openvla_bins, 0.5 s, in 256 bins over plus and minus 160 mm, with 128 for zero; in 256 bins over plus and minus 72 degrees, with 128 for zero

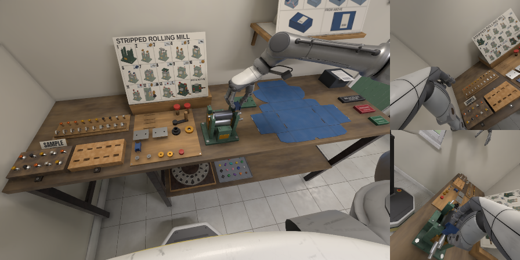R 173 -110 628, 0 63 78, -99 13 -10, 18, tips 15 32 134, 26 66 135, 7 66 135, -11 46 60. L -569 -75 258, 0 62 78, 16 77 -62, 104, tips 9 10 133, 25 -112 135, 6 -113 135, -11 -113 131. Base. Head -9 51. Camera 601, 0 -62 -78

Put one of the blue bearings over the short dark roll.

126 136 136 130 127 128 8 128 128 128 128 128 128 128 128 128 128 128 128 128 128 128 128 128 128 255 128 128 128 128 128 128 128 128 128 128 128 128 128 128 128 128 128
